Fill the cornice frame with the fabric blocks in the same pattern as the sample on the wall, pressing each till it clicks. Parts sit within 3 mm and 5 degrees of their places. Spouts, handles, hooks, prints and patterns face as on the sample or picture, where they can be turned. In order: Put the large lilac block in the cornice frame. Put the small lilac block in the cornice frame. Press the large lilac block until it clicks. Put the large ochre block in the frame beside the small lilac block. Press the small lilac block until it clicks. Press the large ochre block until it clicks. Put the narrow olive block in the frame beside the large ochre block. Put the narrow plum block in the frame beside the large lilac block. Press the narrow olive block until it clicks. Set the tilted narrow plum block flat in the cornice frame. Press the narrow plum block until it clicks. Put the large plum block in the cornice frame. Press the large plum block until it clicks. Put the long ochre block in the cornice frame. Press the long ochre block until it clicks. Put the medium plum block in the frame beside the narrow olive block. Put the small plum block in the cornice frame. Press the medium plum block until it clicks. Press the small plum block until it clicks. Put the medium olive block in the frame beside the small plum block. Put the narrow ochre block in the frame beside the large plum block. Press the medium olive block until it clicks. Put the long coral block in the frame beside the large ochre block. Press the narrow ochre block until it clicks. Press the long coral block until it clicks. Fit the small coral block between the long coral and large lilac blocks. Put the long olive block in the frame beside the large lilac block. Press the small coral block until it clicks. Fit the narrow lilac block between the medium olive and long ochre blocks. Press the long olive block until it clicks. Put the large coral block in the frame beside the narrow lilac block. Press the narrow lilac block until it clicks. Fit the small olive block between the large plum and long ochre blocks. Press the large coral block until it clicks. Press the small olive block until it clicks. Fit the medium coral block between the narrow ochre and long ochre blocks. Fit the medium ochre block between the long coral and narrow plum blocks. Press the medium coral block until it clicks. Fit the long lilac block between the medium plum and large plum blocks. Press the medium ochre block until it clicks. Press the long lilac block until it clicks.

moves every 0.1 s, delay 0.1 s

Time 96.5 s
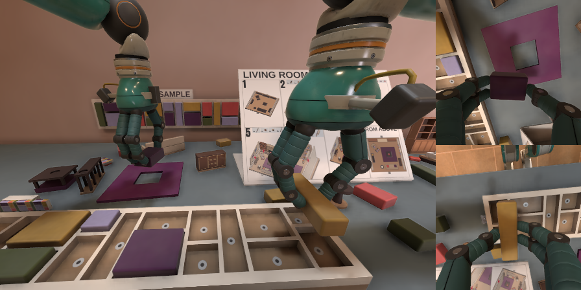C519 R528530292501600500400501500022t500480645i512520646m488520647e605478289 L458531329501600500520500598052t500535645i512466647m488466646e409451279

R450506499500498501500 L438500503500508501500
R460510499500498501500 L438500503500508500500
R474515499 L439500502500509500500
R486517499500499501500 L439499503500509501500e478500481
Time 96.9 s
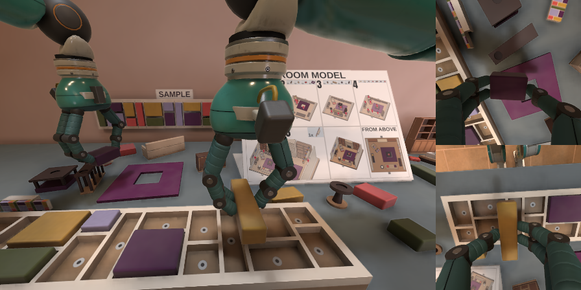C519 R508533292500600499400500497022t500480645i512520646m488520647e583482299 L431531330501600500531500595052t500535645i512466647m488466646e394452270

R495512500 L439499503500508501500e481502483
L441499503500508501500e484503485
L447500502500507501500e488504489
L455500502500506500500e491503490
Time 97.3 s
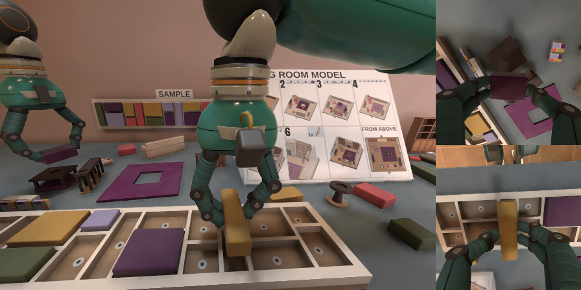C519 R506537292500600499400500497022t500480645i512520646m488520647e580486299 L405531332500600500543500590052t500535645i512466647m488466646e386453263

R500500500 L465500501500505500500
L474500501500504501500
L486500501
hold
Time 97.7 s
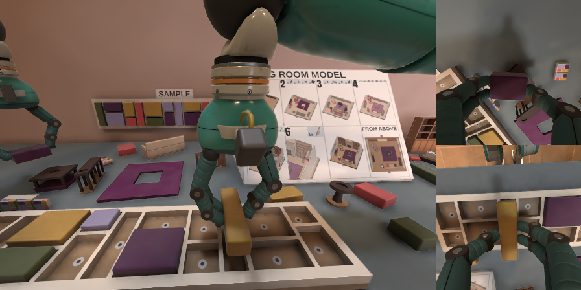C519 R506537292500600499400500497022t500480645i512520646m488520647e580486300 L391531332500600500549500587052t500535645i512466647m488466646e383455260

hold
hold
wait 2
L501499501
hold
